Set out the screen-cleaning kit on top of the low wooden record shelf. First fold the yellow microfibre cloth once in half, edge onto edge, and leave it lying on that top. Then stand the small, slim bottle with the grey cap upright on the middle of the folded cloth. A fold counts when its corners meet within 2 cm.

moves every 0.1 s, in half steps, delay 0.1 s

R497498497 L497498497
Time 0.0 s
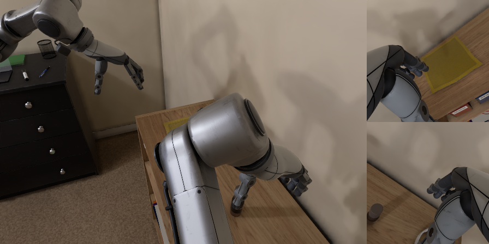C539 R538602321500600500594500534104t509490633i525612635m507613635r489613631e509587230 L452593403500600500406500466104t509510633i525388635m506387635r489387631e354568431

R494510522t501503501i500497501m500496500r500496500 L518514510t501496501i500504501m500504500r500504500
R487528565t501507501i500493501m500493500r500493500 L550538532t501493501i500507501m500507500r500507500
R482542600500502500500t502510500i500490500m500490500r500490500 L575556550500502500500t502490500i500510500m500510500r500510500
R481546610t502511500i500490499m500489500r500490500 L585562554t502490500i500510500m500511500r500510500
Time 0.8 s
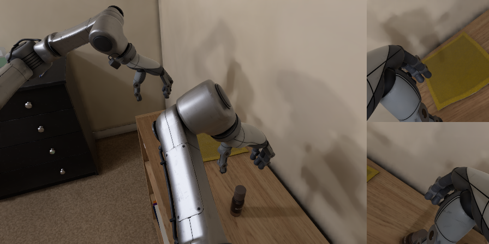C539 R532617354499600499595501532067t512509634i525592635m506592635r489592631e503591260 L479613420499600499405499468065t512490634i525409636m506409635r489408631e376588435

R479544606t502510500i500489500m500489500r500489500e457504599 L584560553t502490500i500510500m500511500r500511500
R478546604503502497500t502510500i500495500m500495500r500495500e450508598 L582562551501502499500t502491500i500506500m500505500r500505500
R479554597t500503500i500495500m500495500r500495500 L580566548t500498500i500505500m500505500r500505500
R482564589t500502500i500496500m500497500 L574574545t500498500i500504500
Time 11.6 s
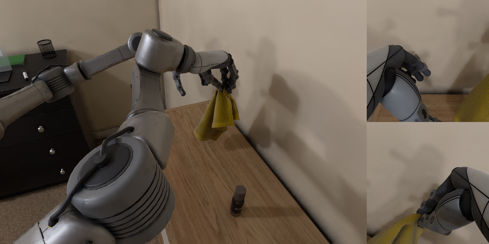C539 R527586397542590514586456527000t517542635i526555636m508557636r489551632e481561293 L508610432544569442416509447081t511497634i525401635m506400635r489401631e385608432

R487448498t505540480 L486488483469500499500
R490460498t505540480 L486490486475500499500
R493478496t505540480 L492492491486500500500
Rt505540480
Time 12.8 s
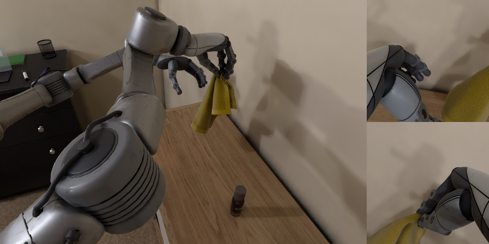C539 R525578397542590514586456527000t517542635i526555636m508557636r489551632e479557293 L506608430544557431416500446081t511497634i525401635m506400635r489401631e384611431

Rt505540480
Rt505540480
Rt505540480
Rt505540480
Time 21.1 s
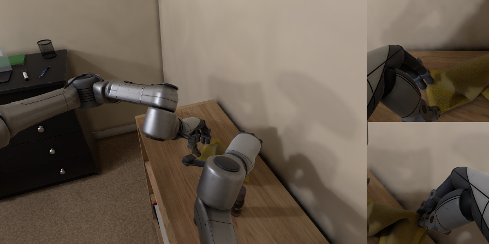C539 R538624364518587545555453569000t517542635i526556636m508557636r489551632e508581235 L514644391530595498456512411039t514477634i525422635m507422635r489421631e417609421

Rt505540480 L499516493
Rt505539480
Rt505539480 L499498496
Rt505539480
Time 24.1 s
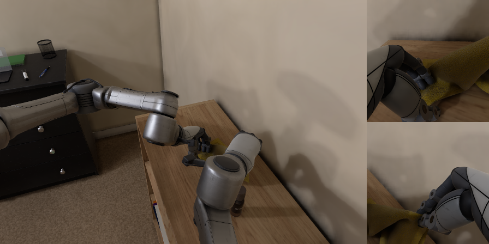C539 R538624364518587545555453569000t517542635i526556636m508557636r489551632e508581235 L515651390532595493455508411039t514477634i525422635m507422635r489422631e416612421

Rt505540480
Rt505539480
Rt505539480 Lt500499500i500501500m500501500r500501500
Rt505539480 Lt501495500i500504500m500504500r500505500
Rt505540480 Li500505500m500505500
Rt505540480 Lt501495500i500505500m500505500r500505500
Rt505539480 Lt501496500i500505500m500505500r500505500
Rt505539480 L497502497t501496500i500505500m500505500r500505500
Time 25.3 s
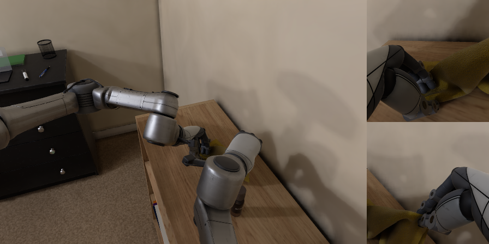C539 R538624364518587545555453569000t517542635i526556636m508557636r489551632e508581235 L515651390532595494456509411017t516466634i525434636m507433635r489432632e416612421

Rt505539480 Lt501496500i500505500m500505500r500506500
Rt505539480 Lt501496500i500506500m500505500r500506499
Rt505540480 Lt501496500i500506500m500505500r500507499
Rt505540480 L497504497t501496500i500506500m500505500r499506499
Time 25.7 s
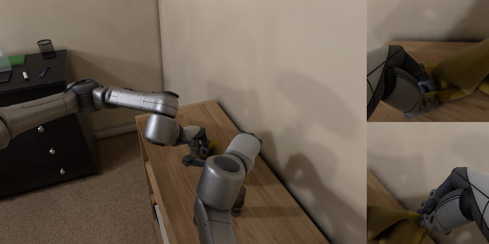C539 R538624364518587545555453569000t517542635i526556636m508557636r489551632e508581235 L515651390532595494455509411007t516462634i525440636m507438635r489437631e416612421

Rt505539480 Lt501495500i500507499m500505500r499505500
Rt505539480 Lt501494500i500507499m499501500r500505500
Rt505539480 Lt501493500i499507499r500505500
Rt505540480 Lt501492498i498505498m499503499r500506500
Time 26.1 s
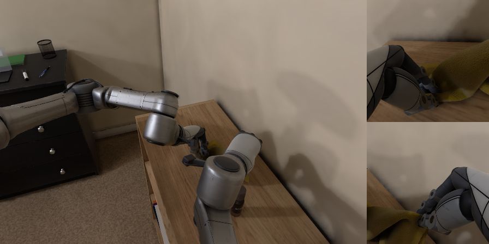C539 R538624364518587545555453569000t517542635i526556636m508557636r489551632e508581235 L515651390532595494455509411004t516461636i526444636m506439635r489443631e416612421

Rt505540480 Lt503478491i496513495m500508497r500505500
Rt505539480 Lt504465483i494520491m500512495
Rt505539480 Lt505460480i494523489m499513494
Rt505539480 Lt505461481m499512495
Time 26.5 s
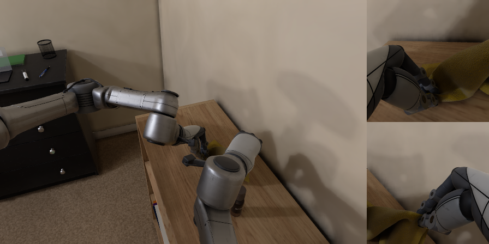C539 R538624364518587545555453569000t517542635i526556636m508557636r489551632e508581235 L515651390532595494455509411000t517459635i527446636m506442635r489447632e416612421

Rt505540480 Lt505461481
Rt505540480 Lt505462481
Rt505539480 Lt505462480
R499498499t505539480 L499504496t505462480
R499496501500502500500t505539480 L499492501501502499500t505462480
R497492506499504499500t505540480 L500478508504506499500t505462480
R497488511499508499500t505540480 L501456518507512499500t505463482i493522490
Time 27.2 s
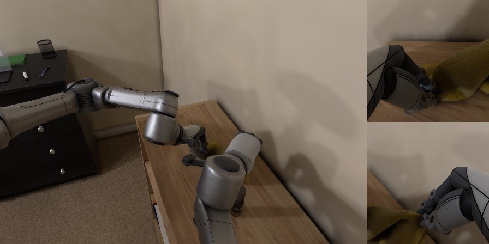C539 R538624365518587545555453569000t517542635i526556636m508557636r489551632e508580237 L515650391532595494454510412000t517459635i526445636m507442635r489448631e415611421

R495486515499510499500t505539480 L501440527510516499500t503471487i495517492m499509496
R494486520497514500500t505539480 L503440538511518497500t502479492i496513495m499507497
R494488525496518498500t505540480 L503448547514522497500t502479492
R495490532494520497500t505540480 L506454555516524496500t503477492
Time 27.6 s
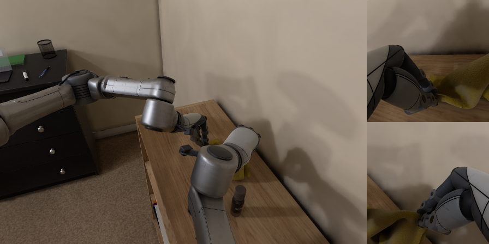C539 R538622369522588542561454565000t517542635i526555636m508557636r489551632e507578243 L516640397532595497445517418000t517460635i524445636m507443635r489448631e411603426

R495492535496522498500t505540480 L507460560517524495500t502479492
R495490535496524498500t505540480 L506464561518524496500t503475491i496514494m500507497
R494492534496524496500t505540480e480490569 L504464560517526498500t503471488i495516493m500508496
R494492534496526496500t505540480e476488573 L506466558517526498500t503471488
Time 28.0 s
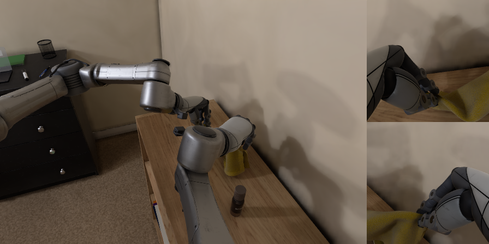C539 R537620376529589535570455556000t517542635i526555636m508557636r489551632e504576256 L518632411534594504432527432000t517460635i527446636m507443635r489448631e403596430

R495496532494526497500t505540480 L504470560517526495500t503472488
R495498535496526498500t505540480m497486493 L504474560517526495500t504469487i493517493m499509496
R495502535496526498500t505540480 L506478558517526495500t504466484i493519491m499510495
R495502532494526497500t505539480 L506482555517526498500t505463482i492520491m499511495
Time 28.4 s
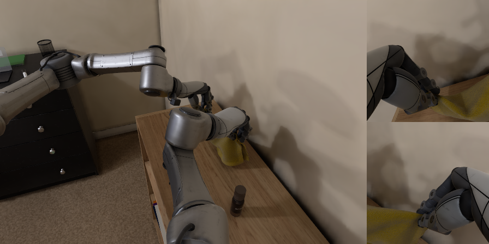C539 R537620383536590526578456544000t517542635i526555636m506557636r489551632e498575271 L519626423537593508421536450000t517459635i529447635m507443635r489448631e396592432

R496504531494526497500t505539480 L506484555517524498500t505461480i491520490m499512494
R497502528494524497500t505539480 L505484548516522496500t505461480i493523489
R495502524497522497500t505539480 L503484541513518496500t505461480
R495500513499514499500t505539480 L501490524509512497500t505463482i493522490
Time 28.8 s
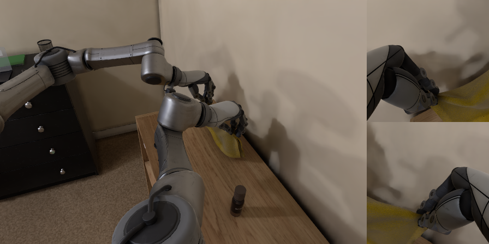C539 R537621390541590515585457531000t517542635i526555636m505556636r489551632e490577285 L521623435540591512415542468000t517459635i526445636m507443635r489448631e392590433

Rt505539480 L500494508t504470487i494518492m499509496
Rt505539480 Lt502478492i496513495m499506497
Rt505539480 Lt502479492i496512495
R497498497t505539480 Lt502479492
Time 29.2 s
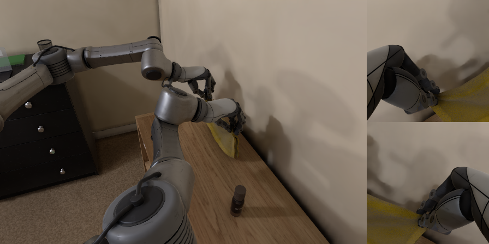C539 R537622391542590513586456528000t517542635i526555636m505556636r489551632e489577287 L521623438541590513414543472000t517459635i527446636m507443636r489448631e392590433

Rt505539480 Lt502479492
Rt505539480 Lt502479493
R496498498t505539480 Lt502479493
Rt505539480 Lt502479493
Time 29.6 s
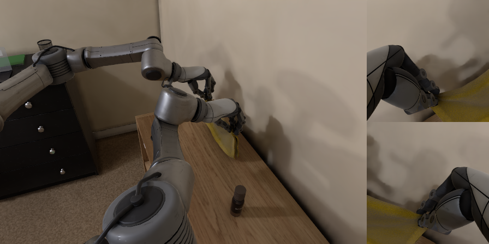C539 R536622391542590513586456528000t517542635i526555636m505556636r489551632e489577287 L521623438541590513414543472000t517459635i527446635m507443635r489448631e392590433

Rt505539480 Lt502479492
Rt505539480 Lt502479492
Rt505539480 Lt502479492
Rt505539480 Lt502479492
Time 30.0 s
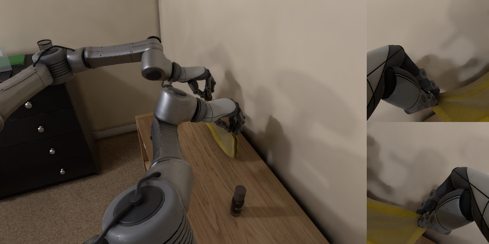C539 R536622391542590513586456528000t517542635i526555636m505556636r489551632e489577287 L521623438541590513414543472000t517459635i527446635m507443636r489448631e392590433

Rt505539480 Lt502479493
R494500494t505539480e496496504 L493500496t502479493
R473512484502502496500t505539480 L471510489502502496500t502479493
R450526473503502494500t505539480 L448522483503502494500t502479492
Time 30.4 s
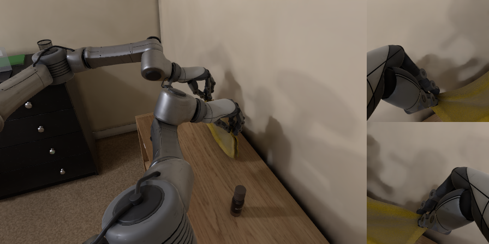C539 R535623390543589513585455527000t517542635i526555636m505556636r489551632e489577286 L520624437542590513415544473000t517459635i527446635m507443636r489448631e390590433

R434534469502500493500t505539480 L433528479503500492500t503477491i495512495
R431534472502500493500t505539480 L431530477502500493500t503477492
R434536474t505539480e503518497 L431534477503500494500t503474490i495514494m499508497
R437540477502500496500t505539480e497518506 L435538479502500496500t504470488i495517493m499509496
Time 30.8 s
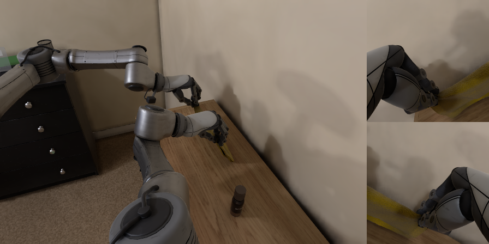C539 R521630385547587515583451526000t517542635i526555636m505556636r489551632e491580284 L506630433547587515417549474000t517459635i527446636m506443636r489448631e376590435

R438546479t505539480 L440544477t504467485i494518492m500510495
R440550480t505539480 L443548478t504468486
R444550479t505539480 L444550479t503476491i499515494m500507497
R444548479t505539480e491530514 L445548480t502479492i498514494m499506497
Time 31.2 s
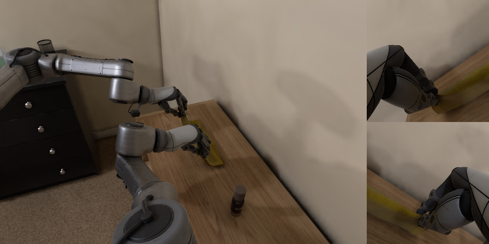C539 R509640381548586515582450526000t517542635i526555636m505556636r489551632e491586284 L494640429548586515418550474000t517459635i524445636m507443636r489448631e365591435

R449542482t505539480 L449542482t502479493i498513495
R459534486t505539480 L459534484t502479493
R476520490t505539480 L476520490t502479493
Rt505539480 Lt502479492
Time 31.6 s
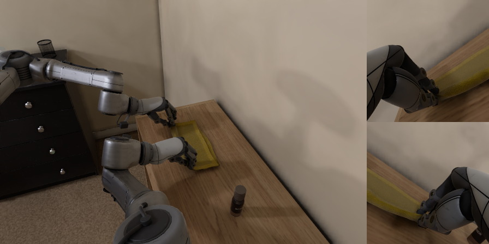C539 R501647379548586515582450526000t517542635i526555636m505556636r489551632e490590286 L486647427548586515418550474000t517459635i526445636m506443636r489448631e359593434

R500500497t505539480 Lt502479492i496513495
Rt505539480 L500498497t502479492
Rt505539480 Lt502479492
Rt505539480 Lt502479492
Rt504534484i494482492m501491495r500503500 Lt502483494i497509497m500503498r500497501
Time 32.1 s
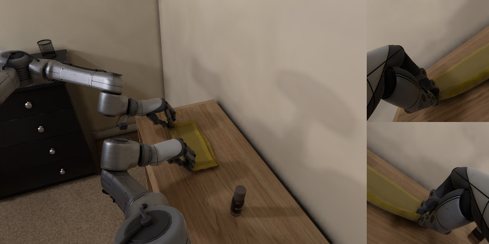C539 R501648379548587515582450526000t517542635i526555636m505556636r489551632e490590286 L486648427548587515418550474000t517459635i526445636m506443636r489448631e359593434

R499496496t500510495i498502499m502507499r499516502 Lt499501498i500492501m501489500r500487502
R499494496t496482499i500525501m502523500r500535502 L497494497t496521499i500474501m501476500r500469501
R497494497t495471499i498532500m500526500r500533499 Lt496527499i501466501m500473500r500469499
R496492498t495467499i498524498m500520499 L496490496t496525500i499473498
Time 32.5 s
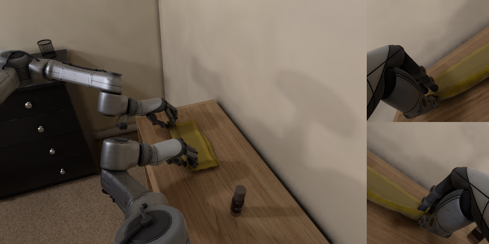C539 R501647378548587515583450526030t515529634i527576637m507576636r489582633e490590286 L486647427548587515417550474036t514475635i526425638m507422636r489422633e359592434

R494488497t497483499i498514498m500513499 L496488496t498512499m500490499r500490499
R492478494t499495500i499505499 L493478496i498497498
R487466493i500502500 L487466495m500498500
R490448490499498501500m500501500e506466494 L479450495500500503500r500499500
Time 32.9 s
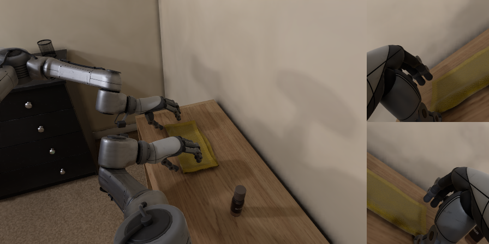C539 R500643378548587515582450526060t512513634i525589635m507588635r489589631e490588285 L485643426548587515418550474059t512487634i525412635m507412635r489412632e358589434

R498432483497496506500e515450481 L472436499498500507500
R513428473494492514500 L467434506495500515500
R533432463488486522500 L463442516492500524500t500499500
R549442459487482527500 L461454523491500528500
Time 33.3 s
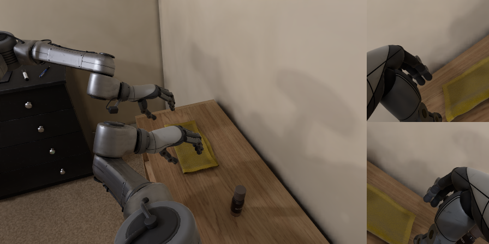C539 R502630373539591513585459533060t512513634i525589635m507589635r489589631e495578277 L478632428539591513413541472059t512487634i525412635m507412635r489411632e354573432

R556446457487480527500e534448420 L461460529491500531500
R556452455487480527500e530456419 L461464532489500529500
R562456449487480527500e527468416 L461464529491500528500
R569468436487482527500e525478416 L464466523492502521500
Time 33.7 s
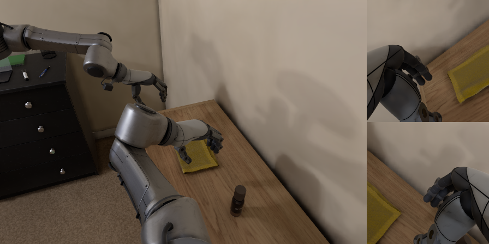C539 R513621364519598508585479549060t512513634i525588635m507589635r489589631e502569260 L469624434519598507407520470059t513487634i524412635m507412635r489411632e351565430

R575486425490484521500e522488416 L468472519495502513500
R574500421491488517500e517496420 L473478515
R568508424493490515500 L476480512
R558508433494492511500 L480484511
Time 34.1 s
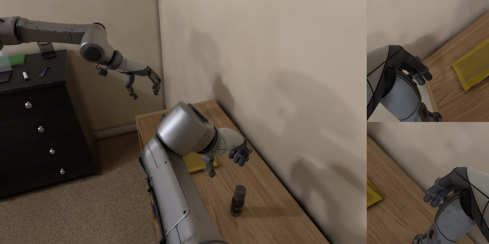C539 R528620349505600502581495558060t512513634i525588635m507589635r489589631e506567242 L463620438514599505406514471059t513487634i524412635m507412635r489411632e347560427

R548508443496494510500 L484486510
R533506460496496507500 L489490505
L493494501
R502498496
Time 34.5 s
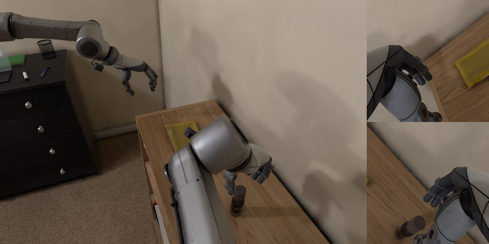C539 R535622341499600500579501561060t512513634i525588635m507589635r489589631e507568235 L461618440514599504406514470059t513487634i524412635m507412635r489411632e345558426

hold
hold
R499498496
hold
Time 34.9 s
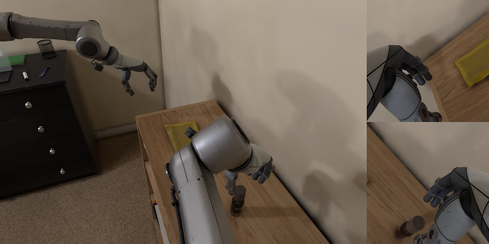C539 R535622341500600499579501561060t512513634i525588635m507589635r489589631e507568235 L461618440514599504406514470059t513487634i524412635m507412635r489411632e345558426

R500498494 L497496494
R500498494
hold
hold
